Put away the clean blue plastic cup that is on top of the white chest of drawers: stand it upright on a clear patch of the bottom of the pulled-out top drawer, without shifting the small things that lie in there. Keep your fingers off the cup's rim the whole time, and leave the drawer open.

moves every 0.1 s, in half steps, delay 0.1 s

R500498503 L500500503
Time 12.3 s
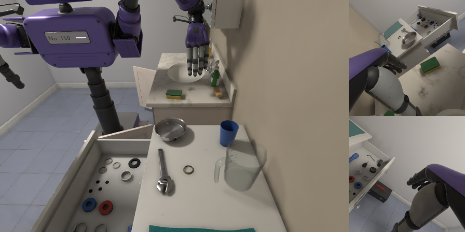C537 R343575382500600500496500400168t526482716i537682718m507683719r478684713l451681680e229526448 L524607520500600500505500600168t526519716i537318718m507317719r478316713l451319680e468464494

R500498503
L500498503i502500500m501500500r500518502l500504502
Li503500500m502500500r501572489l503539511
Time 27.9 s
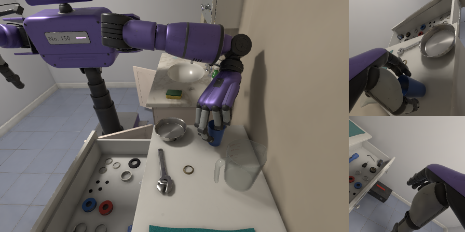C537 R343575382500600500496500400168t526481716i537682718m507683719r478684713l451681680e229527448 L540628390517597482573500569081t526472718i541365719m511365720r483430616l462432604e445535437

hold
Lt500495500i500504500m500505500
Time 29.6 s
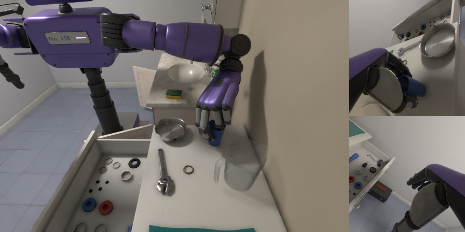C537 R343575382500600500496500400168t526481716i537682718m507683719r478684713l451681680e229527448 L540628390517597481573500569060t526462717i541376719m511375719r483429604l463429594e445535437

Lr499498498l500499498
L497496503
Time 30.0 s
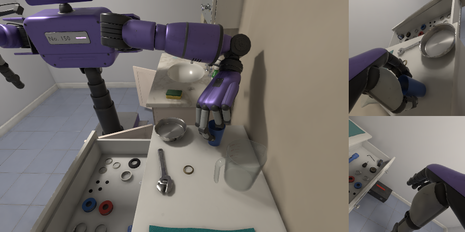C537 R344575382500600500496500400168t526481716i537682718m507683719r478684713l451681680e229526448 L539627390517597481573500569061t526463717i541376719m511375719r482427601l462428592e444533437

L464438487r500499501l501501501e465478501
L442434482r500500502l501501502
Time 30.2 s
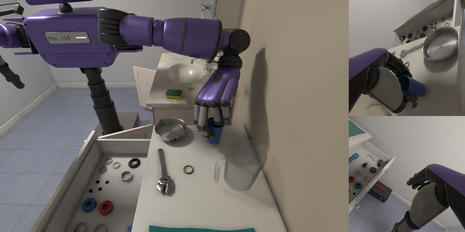C537 R343575382500600500496500400168t526481716i537682718m507683719r478684713l451681680e229526448 L536620389517597481573501569061t527463718i541376720m511375719r483427602l462428592e441529438

L422450475503502500500t500497500i500501500m500501500r500501503l501501503
L409472471503504500500t500498500r500501503l501501503e422494499
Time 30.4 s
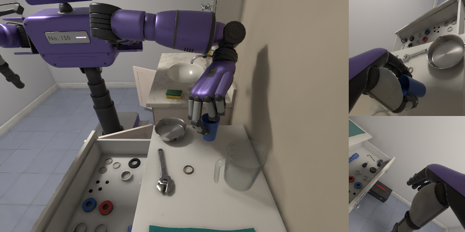C537 R343575382500600500496500400168t526481716i537682718m507683719r478684713l451681680e229526448 L530615386517597480573501569061t527463718i541376720m511375719r483427603l462429593e437527438

L405490466500506500500r500501504l501501503e428470510
L402496466502506501500r500501504l501501503e442438524
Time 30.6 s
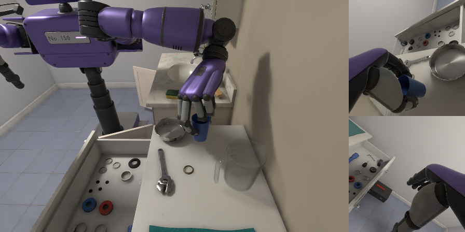C537 R343575382500600501496501400168t526481716i537682718m507683719r478684713l451681680e229526448 L517613381518596480574500567062t527463718i542376720m511375719r483428606l463430596e423522440

L401494468502506501500t500499500i500501500m500501500r500501504l501501504e453424533
L401490468500508500500r500501503e463424537
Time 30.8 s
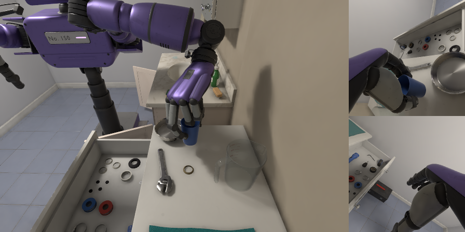C537 R343575382500600501496501400168t526481716i537682718m507683719r478684713l451681680e229526448 L506614377517597481575499566062t526463718i542376720m511375719r483429609l463431598e417512444

L401492468499508502500r500501503l500500503e475428539
L401494468499506502500e485434539
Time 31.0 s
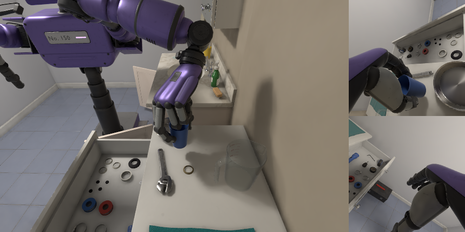C537 R343575382500600500496500400168t526481716i537682718m507683719r478684713l451681680e229526448 L495613373517597481577499564062t526464718i542376720m511375720r483429611l463431600e412502449

L403494469499506502500r500500502l500500502e494440537
L401492468497508503500e506444536
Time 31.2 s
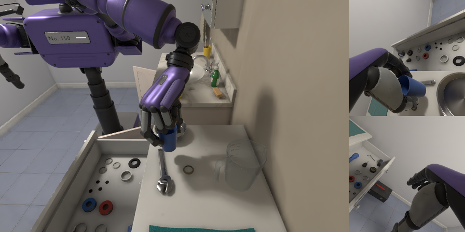C537 R343575382500600500496500400168t526481716i537682718m507683719r478684713l451681680e229526448 L485614369518597481578498563062t526464718i542376720m511375720r483429612l462431601e409494455

L401490468497508503500r500500502e515450534
L401494471497508503500l501500501e524456531
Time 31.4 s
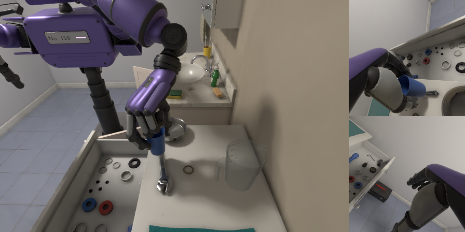C537 R343575382500600500496500400168t526481716i537682718m507683719r478684713l451681680e229526448 L474614366517597481580497561062t526464718i542376720m511375720r483429613l462431602e409487460

L401496468496506505500e533462526
L403498469496506505500e542470518
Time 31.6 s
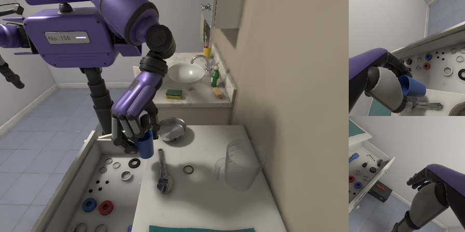C537 R343575382500600500496500400168t526481716i537682718m507683719r478684713l451681680e229526448 L463614362517597481581497559062t526464718i542376720m511375720r483429614l463431603e410481465

L405510469496506505500e533492502
L413528470495506506500e500526476
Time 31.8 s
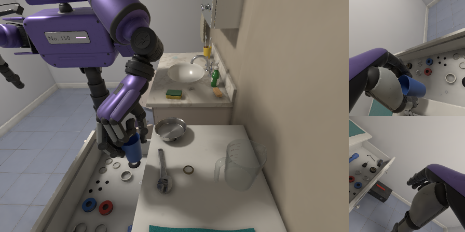C537 R343575382500600500496500400168t526481716i537682718m507683719r478684713l451681680e229526448 L453615358517597481582497558062t526464718i542376720m511375720r483429614l463431603e411477468

L427558477495506506500e478560452
L446580483e476576439
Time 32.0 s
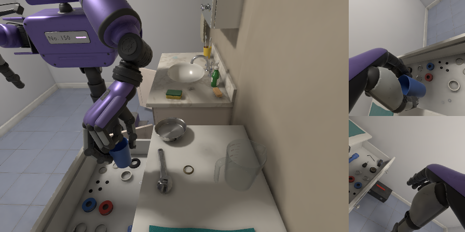C537 R343575382500600500496500400168t526481716i537682718m507683719r478684713l451681680e229526448 L444620355516597480583498556062t526464718i542376720m511375720r483429614l463431603e406481466

L470598492e488584434
L489602498e501586435
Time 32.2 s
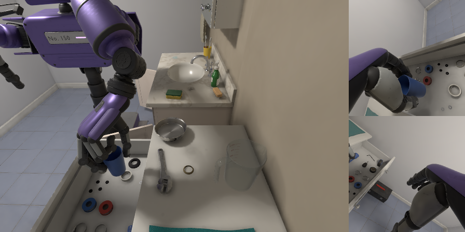C537 R343575382500600500496500400168t526481716i537682718m507683719r478684713l451681680e229526448 L440631353515597480583498556062t526464718i542376720m511375720r483429614l463431603e403487461

L497606503e509588437
L502602504e512588439
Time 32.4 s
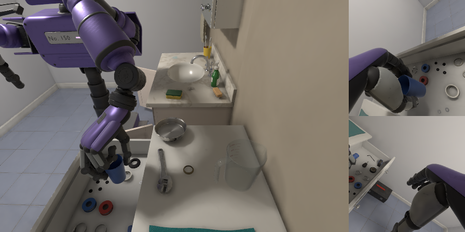C537 R343575382500600500496500400168t526481716i537682718m507683719r478684713l451681680e229526448 L439642353515597480583499555062t526464718i542376720m511375720r483429614l463431603e403494456

L503594505e510586445
L502582504e508582451
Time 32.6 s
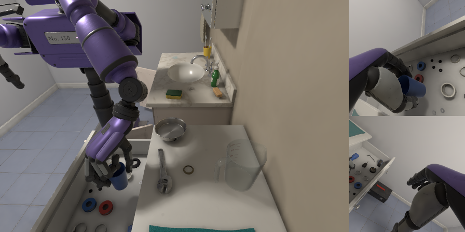C537 R343575382500600500496500400168t526481716i537682718m507683719r478684713l451681680e229526448 L439653353514597480583500555062t526464718i542376720m511375720r483429614l463431603e403501452

L502570504
L503556503
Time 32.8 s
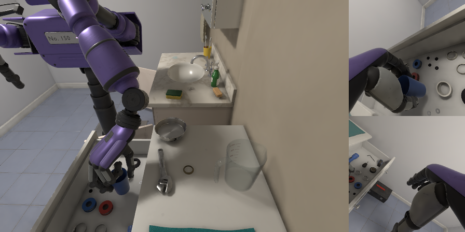C537 R343575382500600500496500400168t526481716i537682718m507683719r478684713l451681680e229526448 L439661353514597479583500555062t526464718i542376720m511375720r483429614l463431603e404507449

L503542505
L502528504
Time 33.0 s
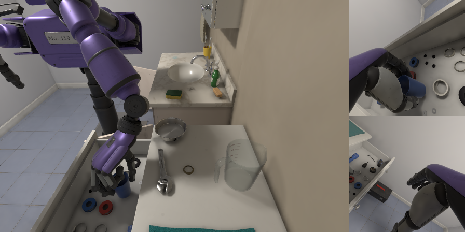C537 R343575382500600500496500400168t526481716i537682718m507683719r478684713l451681680e229526448 L439666353514597479583500555062t526464718i542376720m511375720r483429614l463431603e404510447

L500512503
hold
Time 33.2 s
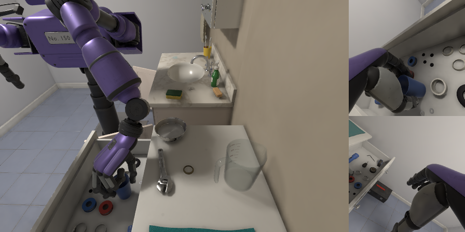C537 R343575382500600500496500400168t526481716i537682718m507683719r478684713l451681680e229526448 L439668353514597479583500555062t526464718i542376720m511375719r483429614l463431603e404511446

hold
Lt500499500
Li500500499
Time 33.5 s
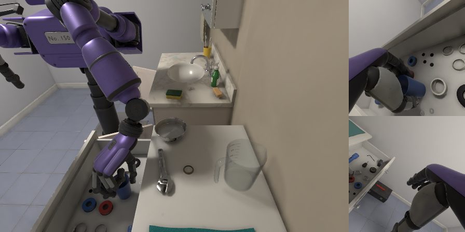C537 R343575382500600500496500400168t526481716i537682718m507683719r478684713l451681680e229526448 L439668353514597479583500555062t526464718i542376719m511375720r483429614l463431603e404511446

Lt500501500i500499500m500499500
Lt500502500i500497500m500497500
Lt500504500i500496501m500496500
Lt500506500i500493500m500494500
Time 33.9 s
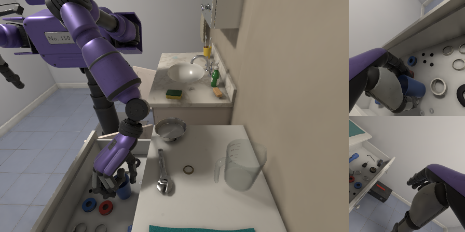C537 R343575382500600500496500400168t526481716i537682718m507683719r478684713l451681680e229526448 L439668353514597479583500555067t526466718i542373720m511372720r483429614l463431603e404511446

Lt500512500i500486500m500487500r500500501l500500501
L500498503t500518500i500480500m500481500
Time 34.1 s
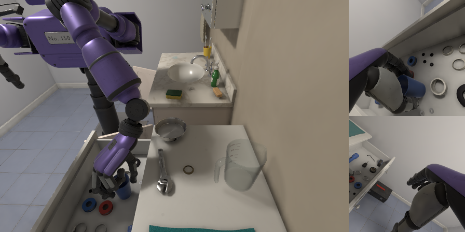C537 R343575382500600500496500400168t526481716i537682718m507683719r478684713l451681680e229526448 L439668353514597479583500555079t526471718i542366720m511366720r483429614l463431603e404511446

Li500485500r500500501
Lt500507499r500500501
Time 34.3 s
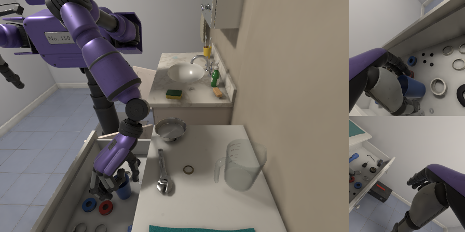C537 R343575382500600500496500400168t526481716i537682718m507683719r478684713l451681680e229526448 L439668353514597479583500555104t526483718i542353720m511353720r483429615l463431604e404511446

Ll500500501
hold
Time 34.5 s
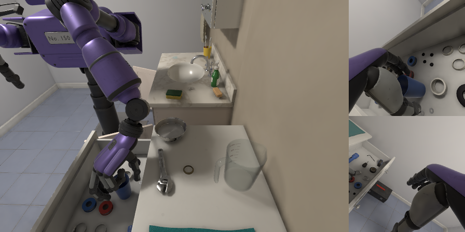C537 R343575382500600500496500400168t526481716i537682718m507683719r478684713l451681680e229526448 L439668353514597479583500555106t526484717i542351720m511352720r483429615l462431604e404511446

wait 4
L500494503
L500478503
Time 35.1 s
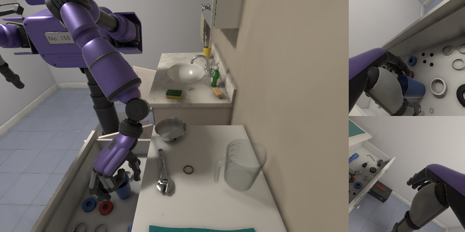C537 R343575382500600500496500400168t526481716i537682718m507683719r478684713l451681680e229526448 L439668353514597479583500555106t526484717i542351720m511352720r483429615l462431604e404511446

L500456503e500500500
L499428502e504476511
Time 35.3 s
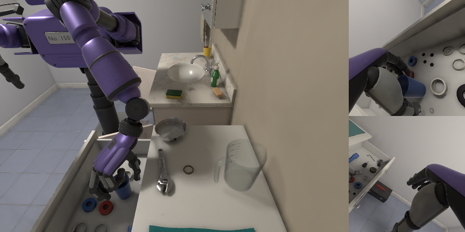C537 R343575382500600500496500400168t526481716i537682718m507683719r478684713l451681680e229526448 L439665353514597479583500555106t526484717i542351720m511352720r483429615l462431604e403508448

L499408502e504462520
L500398503e506460521
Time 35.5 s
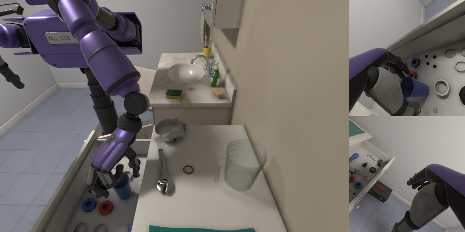C537 R343575382500600500496500400168t526481716i537682718m507683719r478684713l451681680e229526448 L439657353514597478583500556107t526484717i542351720m511352720r483429615l462431604e403501452

L500396503e507462522
L500398500e510464522
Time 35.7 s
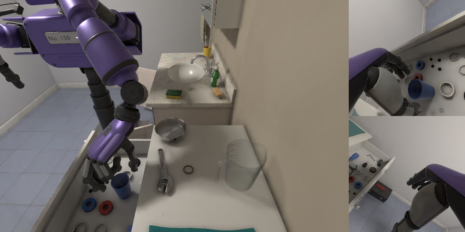C537 R343575382500600500496500400168t526481716i537682718m507683719r478684713l451681680e229526448 L439646353514596478583500556107t526484717i542351720m511352720r483429615l462431604e403494456

L499402502e510470519
L499414502e510480513
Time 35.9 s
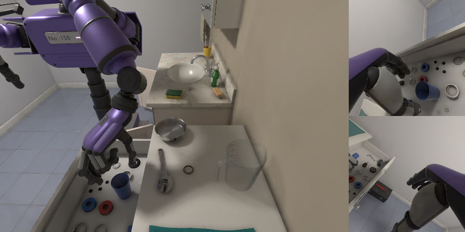C537 R343575382500600500496500400168t526481716i537682718m507683719r478684713l451681680e229526448 L439637353515596478583500556107t526484717i542351720m511352720r483429615l462431604e403491459

L500430503e510490506
L502450501e508502497
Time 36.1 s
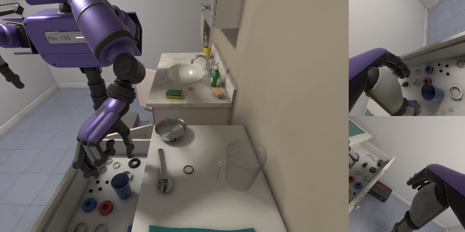C537 R343575382500600500496500400168t526481716i537682718m507683719r478684713l451681680e229526448 L439627353514597478583500556107t526484717i542351720m511352720r483429615l462431604e403485463

L500464500e509510489
L499482502e510518482
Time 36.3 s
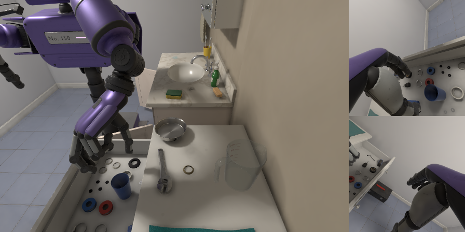C537 R343575382500600500496500400168t526481716i537682718m507683719r478684713l451681680e229526448 L439621353514597478583500556107t526484717i542351720m511352720r483429615l462431604e404482466

hold
hold
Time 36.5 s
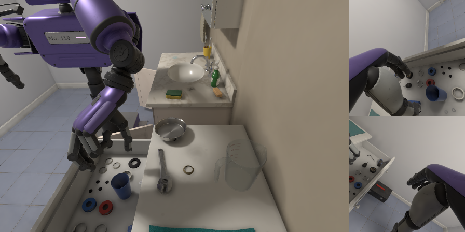C537 R343575382500600500496500400168t526481716i537682718m507683719r478684713l451681680e229526448 L439620353514597479583500555107t526484717i542351720m511352720r483429615l462431604e404481466

hold
hold
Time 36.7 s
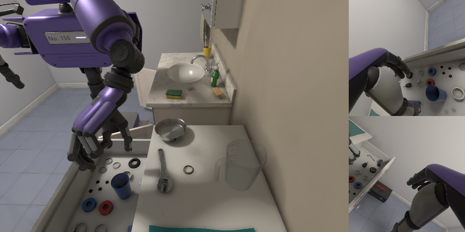C537 R343575382500600500496500400168t526481716i537682718m507683719r478684713l451681680e229526448 L439620353514597479583500555107t526484717i542351720m511352720r483429615l462431604e404481466

hold
hold
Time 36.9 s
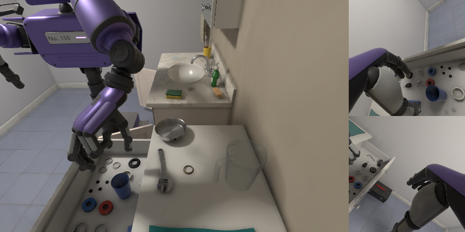C537 R343575382500600500496500400168t526481716i537682718m507683719r478684713l451681680e229526448 L439620353514597479583500555107t526484717i542351720m511352720r483429615l462431604e404481466

hold
hold
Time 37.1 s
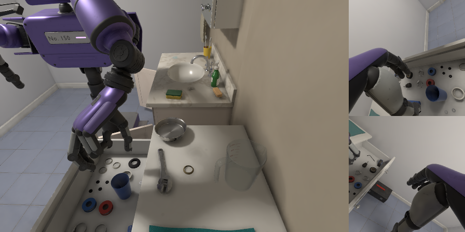C537 R343575382500600500496500400168t526481716i537682718m507683719r478684713l451681680e229526448 L439620353514597479583500555107t526484717i542351720m511352720r483429615l462431604e404481466

hold
hold
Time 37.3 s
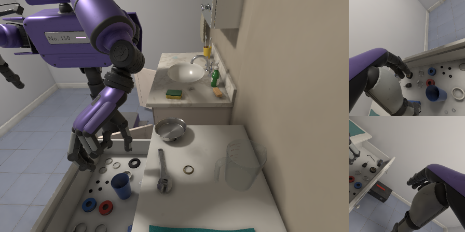C537 R343575382500600500496500400168t526481716i537682718m507683719r478684713l451681680e229526448 L439620353514597479583500555107t526484717i542351720m511352720r483429615l462431604e404481466

hold
hold
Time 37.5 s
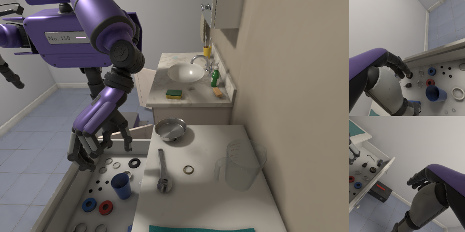C537 R343575382500600500496500400168t526481716i537682718m507683719r478684713l451681680e229526448 L439620353514597479583500555107t526484717i542351720m511352720r483429615l462431604e404481466

done
